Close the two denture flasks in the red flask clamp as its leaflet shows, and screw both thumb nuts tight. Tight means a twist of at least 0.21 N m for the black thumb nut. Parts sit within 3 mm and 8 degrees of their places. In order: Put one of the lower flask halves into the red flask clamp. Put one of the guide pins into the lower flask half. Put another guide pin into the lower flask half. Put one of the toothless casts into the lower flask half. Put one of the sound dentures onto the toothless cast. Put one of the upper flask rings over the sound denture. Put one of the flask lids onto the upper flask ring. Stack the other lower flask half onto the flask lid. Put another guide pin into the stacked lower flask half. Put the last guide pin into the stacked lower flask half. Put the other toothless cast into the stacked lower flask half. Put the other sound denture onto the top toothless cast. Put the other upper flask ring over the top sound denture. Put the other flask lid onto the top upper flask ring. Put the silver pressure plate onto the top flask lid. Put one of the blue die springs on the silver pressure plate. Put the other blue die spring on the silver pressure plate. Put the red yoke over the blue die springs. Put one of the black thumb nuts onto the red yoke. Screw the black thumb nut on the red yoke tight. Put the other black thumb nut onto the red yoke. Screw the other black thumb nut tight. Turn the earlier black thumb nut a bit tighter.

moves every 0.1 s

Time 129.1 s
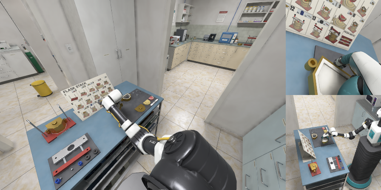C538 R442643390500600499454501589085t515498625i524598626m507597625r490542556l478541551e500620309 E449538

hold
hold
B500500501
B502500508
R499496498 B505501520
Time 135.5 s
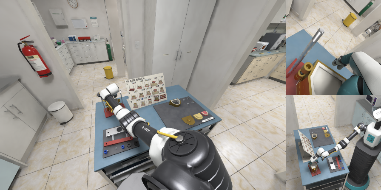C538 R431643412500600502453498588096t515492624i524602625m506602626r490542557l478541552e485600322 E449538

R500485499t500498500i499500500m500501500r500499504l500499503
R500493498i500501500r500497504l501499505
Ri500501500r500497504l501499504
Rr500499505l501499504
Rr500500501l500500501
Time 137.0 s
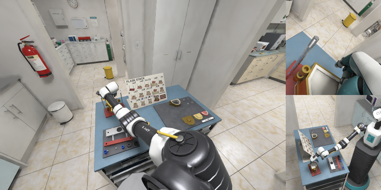C538 R431640412500600501453499588065t515492624i515600626m506544574r490540566l479539559e485599322 E449538

R506483488t500516501i500488501
R512483480t500511500i500492499
R519487473501500499500t500512500i500491499
R529491475502499495500t500514500i500489500
R537493483504498491500t500512500i500488500
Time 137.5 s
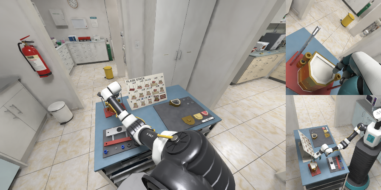C538 R442634402504600505452498588033t515515625i515582625m506544574r490540566l479539559e494611317 E449538

R544495495506498488500t500510500i500488500
R548497504507497485500t500508500i500488500
R549498511508497483500t500508500i500488500
R548499514509497483500t500501499i500497499
R548499515509497484500t501511497i501488497m500500498r500501498l500500499
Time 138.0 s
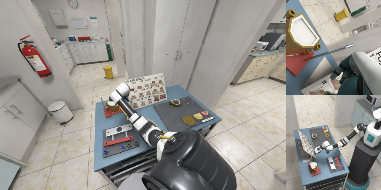C538 R468634407531593520448499585015t515525624i516567625m506544574r490540566l479539559e509617317 E449538

R547499515509497484500t500501500i500498500m500500501r500501500l500499500
R548501516510497484500t501510498i501489498m500500499r500500499l500500499
R546504516510497485500t502518494i503482493m500500497r500500497l500500497
R543510515509497486500t500499500i500501500m500500501r500500501l500500501
R538516513509498487500t500502500i500500501m500499500r500500499l501500500
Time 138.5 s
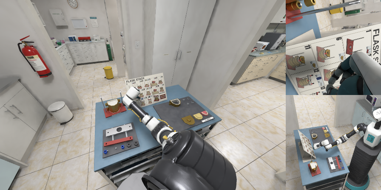C538 R493637417553576537443500582000t516536622i517555622m506544573r490540565l479539558e526618318 E449538

R526521508506498491500t499490503i498512504m500500502r500500502l500500502
R513522503503499495500t499494502m500500501l500500501
R505513500t499494502
R501504499501500500500
Ri499501500
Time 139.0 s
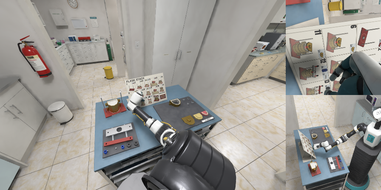C538 R499644419557571541442500581010t515529624i516564625m506544574r490540566l478539559e531620315 E449538

hold
hold
B499497498
B498493495
B497487491
B495481486
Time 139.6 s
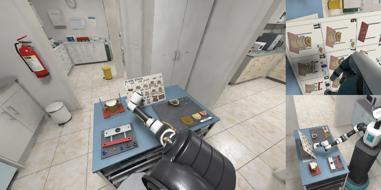C538 R499644419557571541442500581010t515529624i515564625m506544574r490540566l478539559e533620317 E449538

B494475482
B493471479
B491468477
B490464474
B489461472
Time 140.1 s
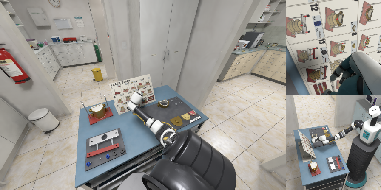C538 R499644419557571541442500581010t515529624i515564625m506544574r490540566l478539559e532620316 E449538

B489459470
B489458470
B489458469
B488458469
B488459470
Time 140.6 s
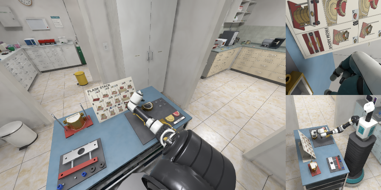C538 R499645419557571541442500581010t515529624i515564625m506544574r490540566l478539559e531620315 E449538

B489461472
B491464474
B492468477
B492472480
B494477483
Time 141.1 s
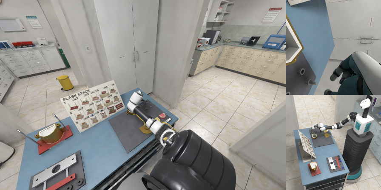C538 R499644418557571541442500581010t515529624i515564625m506544574r490540566l478539559e530620315 E449538

B495481487
B497487491
B498493495
hold
hold
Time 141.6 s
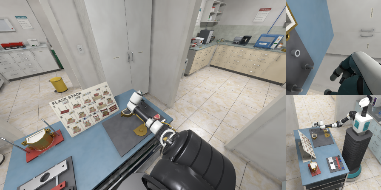C538 R498644418557571541442500581010t515529624i515564625m506544574r490540566l478539559e530620315 E449538

hold
hold
hold
hold
hold
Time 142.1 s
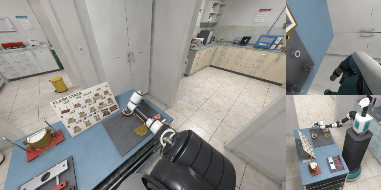C538 R499644419557571541442500581010t515529624i515564625m506544574r490540566l478539559e531620315 E449538

hold
hold
hold
R497504510
R495511520
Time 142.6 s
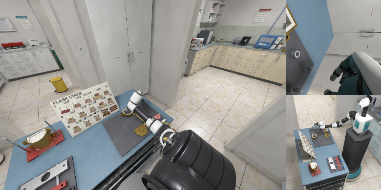C538 R499644419557571541442500581010t515529624i515564625m506544574r490540566l478539559e529620316 E449538

R493519525500501500500
R493526522
R494529514
R497528505
R499522500
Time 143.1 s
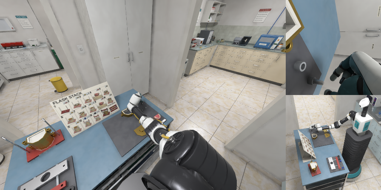C538 R496659430558571540443500582010t515529624i515564625m506544574r490540566l478539559e516616320 E449538

R500514498
R500506498
hold
hold
hold
Rt500505500i500496500
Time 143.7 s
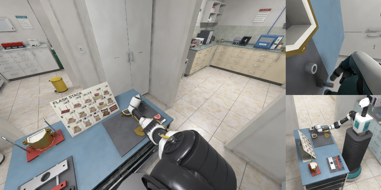C538 R496664430557571540443500582010t515529624i515564625m506544574r490540566l478539559e515616320 E449538

hold
Rt500505500i500496500
Rt500505500i501496500
Rt500504500i501496500
Rt500505500i501496500
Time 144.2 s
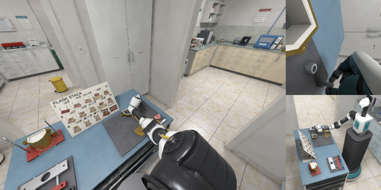C538 R496664430557571540443500582000t515536625i516558626m506544574r490540566l478539559e515616320 E449538

Rt500502499i500498499
Rt501506498i501494498m500500498r500500499l501500499
Rt501510496i501490496m500500497r500500497l501500497
Rt501511496i501489496m500500497
Rt501511496m500500497r500500497l501500497
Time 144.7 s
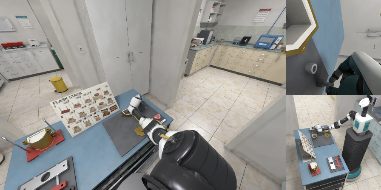C538 R496664430557571540443500582000t515538624i516557625m506544571r490540563l479539557e515616320 E449538

Rm500500497r500500497l501500497
Rm500500497
Rm500500497r500500497l500500498
R500496499
R500492499m500500497r500501497l500501498
R500489499
